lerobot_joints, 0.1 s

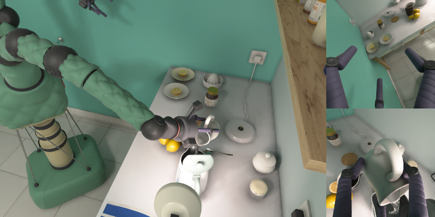R joints 60 46 17 38 63 48 39, 581 -784 242, 87 -3 -49, 28 -79 55, 73. L joints -4 -7 27 116 78 28 58, 501 32 417, 52 -70 -50, -79 -61 2, 102. Torso joints 261. Camera 169 -1190 869, 35 64 -69, 88 -48 1
{"right_j1.pos": 59.7, "right_j2.pos": 45.8, "right_j3.pos": 16.5, "right_j4.pos": 38.0, "right_j5.pos": 63.4, "right_j6.pos": 47.5, "right_j7.pos": 39.4, "right_grip.pos": 71, "left_j1.pos": -3.7, "left_j2.pos": -7.5, "left_j3.pos": 26.9, "left_j4.pos": 116.3, "left_j5.pos": 78.0, "left_j6.pos": 27.6, "left_j7.pos": 58.2, "left_grip.pos": 100, "t1.pos": 260.5}

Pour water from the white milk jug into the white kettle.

{"right_j1.pos": 60.1, "right_j2.pos": 45.3, "right_j3.pos": 17.4, "right_j4.pos": 38.0, "right_j5.pos": 66.3, "right_j6.pos": 48.4, "right_j7.pos": 37.7, "right_grip.pos": 63, "left_j1.pos": -3.6, "left_j2.pos": -7.5, "left_j3.pos": 26.9, "left_j4.pos": 116.4, "left_j5.pos": 78.0, "left_j6.pos": 27.6, "left_j7.pos": 58.2, "left_grip.pos": 100, "t1.pos": 260.6}
